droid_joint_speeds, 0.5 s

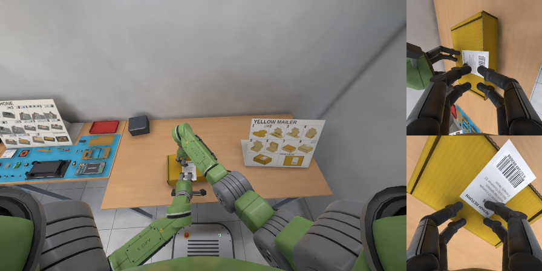R joints -35 9 46 34 146 107 42, 480 88 90, 1 1 -100, -75 66 -1, 38, tips 18 -27 147, 18 26 147, -18 25 147, -18 -24 146. L joints -52 -56 39 108 -16 -78 83, 349 80 140, 71 1 -71, -71 0 -71, 10, tips 18 13 147, 18 -13 146, -18 -13 147, -18 13 147. Torso joints 807. Base. Head 0 55. Camera 100 1 863, 57 0 -82, 0 -100 0

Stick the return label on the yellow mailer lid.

[0.04, -0.18, 0.27, 0.07, -0.11, 0.23, -0.32, 0.85, 0.000, 0.036, -0.006, 0.000, -0.039, -0.007, 0.000, -0.033, -0.007, 0.000, 0.041, -0.008, -0.13, 0.10, -0.06, -0.15, -0.09, -0.05, 0.27, 0.73, 0.000, 0.024, -0.001, 0.000, -0.023, -0.001, 0.000, -0.025, -0.001, 0.000, 0.025, -0.001, 0.001, 0.000, 0.000, 0.000, 0.00, 0.00]
